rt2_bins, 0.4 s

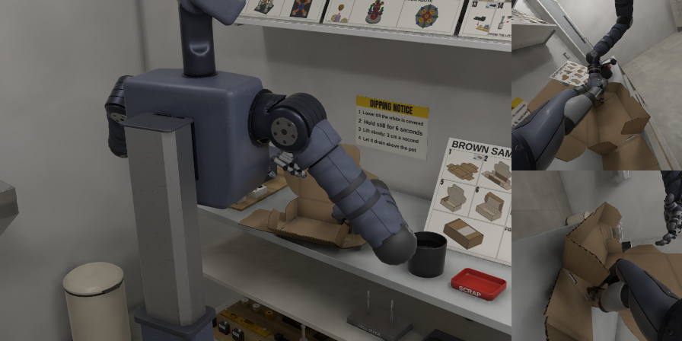R 482 -172 28, 58 2 -81, 0 100 3, 0, tips 15 43 123, 16 54 126, 7 45 63, -10 43 56, -22 42 51. L 446 47 138, -1 -34 -94, 3 94 -34, 35, tips 72 -90 82, 26 -139 103, 4 -141 113, -18 -126 113, -37 -96 103. Base. Camera -1136 -872 878, 79 49 -36, 51 -86 -4

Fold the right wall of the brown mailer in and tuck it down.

0 128 128 128 128 128 128 255 128 128 128 128 128 128 128 128 128 128 128 128 128 128 128 128 126 119 120 135 130 181 128 128 128 128 128 128 128 124 123 129 123 123 128 123 124 128 128 128
